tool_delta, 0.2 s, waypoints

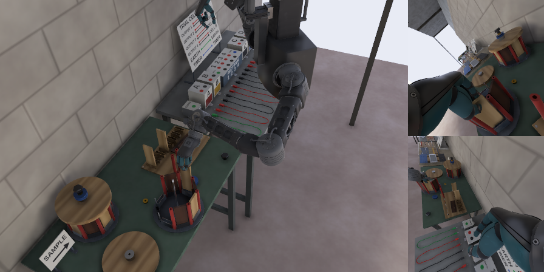R -25 937 1736, 44 88 -17, -88 38 -29, 13, tips 15 27 125, 15 66 126, 6 43 74, -10 40 66. L -158 1247 1056, -6 97 -23, 54 22 81, 4, tips 16 -40 122, 22 -59 124, 3 -58 123, -10 -40 66. Base. Camera 1434, -4 71 70, 100 6 0

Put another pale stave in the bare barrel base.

R500500500t500500500i500500500m500500499r500500500 L500501505500500500496t501490496i500505498m500504498r500500500
